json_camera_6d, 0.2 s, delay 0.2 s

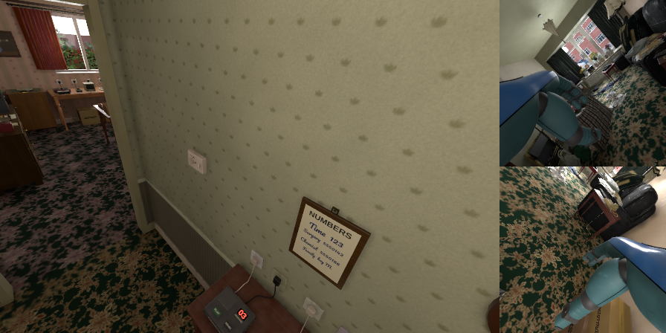R -396 -151 2514, -11 87 47, 70 41 -58, 96, tips 15 -12 123, 21 106 124, 4 106 125. L 230 -432 2541, 34 92 21, -75 14 64, 49, tips 15 -15 124, 21 -79 126, 4 -79 125. Base. Camera 1914, 9 -86 -50
{"right": {"position": [-0.396, -0.151, 2.514], "rotation": [0.704, -0.266, 0.659, 0.702, 0.407, -0.585], "gripper": 0.096, "thumb": [0.015, -0.012, 0.123], "index": [0.021, 0.106, 0.124], "middle": [0.004, 0.106, 0.125]}, "left": {"position": [0.230, -0.432, 2.541], "rotation": [-0.559, 0.378, -0.738, -0.755, 0.137, 0.642], "gripper": 0.049, "thumb": [0.015, -0.015, 0.124], "index": [0.021, -0.079, 0.126], "middle": [0.004, -0.079, 0.125]}, "base": [0.000, 0.000, 0.000]}

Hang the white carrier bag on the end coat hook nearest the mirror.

{"right": {"position": [-0.396, -0.150, 2.514], "rotation": [0.704, -0.267, 0.659, 0.702, 0.406, -0.585], "gripper": 0.096, "thumb": [0.015, -0.012, 0.123], "index": [0.021, 0.106, 0.124], "middle": [0.004, 0.106, 0.125]}, "left": {"position": [0.229, -0.432, 2.540], "rotation": [-0.559, 0.378, -0.738, -0.754, 0.138, 0.642], "gripper": 0.049, "thumb": [0.015, -0.015, 0.124], "index": [0.021, -0.079, 0.126], "middle": [0.004, -0.079, 0.125]}, "base": [0.065, -0.002, -0.074]}
